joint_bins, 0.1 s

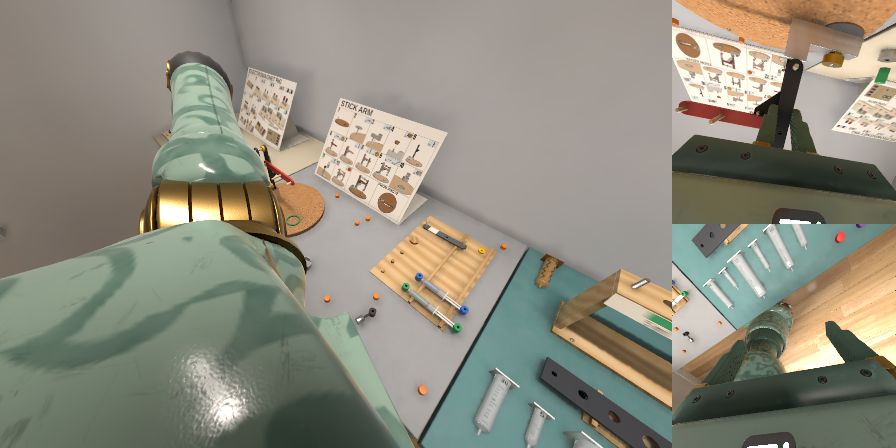R joints 123 57 -81 129 -108 130 -150, 346 -222 330, -1 0 -100, 0 -100 0, 110. L joints -7 105 -101 88 -31 -118 -116, 152 729 137, 91 33 -26, -34 94 0, 19. Torso joints 278. Base. Head 66 46. Camera 123 74 534, 28 64 -72, 91 -41 0

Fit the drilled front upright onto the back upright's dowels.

128 128 128 128 128 128 128 255 128 128 129 128 127 130 127 0 128 128 128 128 128 128
